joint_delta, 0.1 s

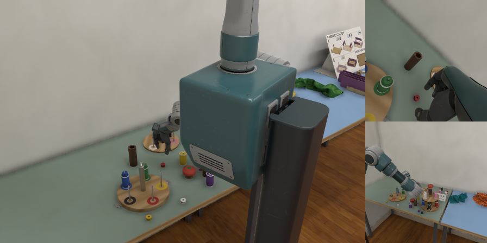R joints 8 44 -28 109 16 -67 48, 494 -238 126, -1 0 -100, 98 -17 -1, 26, tips 15 18 124, 15 75 126, 7 44 74, -10 40 66, -22 39 59. Torso joints 868. Base. Camera -274 576 885, 55 -67 -50, -78 -63 -1

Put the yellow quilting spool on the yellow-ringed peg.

R473589516483618615405499t500500500i500500500m500500500r500500500l500500500 B500500500
